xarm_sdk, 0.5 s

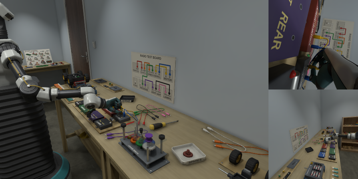R 538 -627 53, 65 -54 -54, 68 73 7, 0, tips 15 36 107, 18 56 110, 7 45 62, -10 43 56, -22 42 51. Base. Camera 26 -1530 533, 53 79 -31, 82 -56 -3
arm.set_servo_cartesian([538.3, -627.3, 52.9, 172.5, 57.3, 131.0])
arm.set_gripper_position(0)
arm.move_thumb(15.4, 36.2, 106.7)
arm.move_index(18.3, 56.2, 109.6)
arm.move_middle(6.6, 45.2, 62.5)
arm.move_ring(-10.2, 42.8, 55.6)
arm.move_little(-22.1, 42.2, 50.6)
base.move(0.0, 0.0, 0.0)

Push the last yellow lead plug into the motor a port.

arm.set_servo_cartesian([535.1, -628.2, 39.3, 172.7, 57.0, 131.3])
arm.set_gripper_position(3)
arm.move_thumb(21.4, 62.0, 87.7)
arm.move_index(25.4, 30.0, 88.3)
arm.move_middle(6.6, 44.5, 62.4)
arm.move_ring(-10.3, 43.0, 55.2)
arm.move_little(-21.7, 42.2, 50.7)
base.move(0.1, 0.0, 0.0)
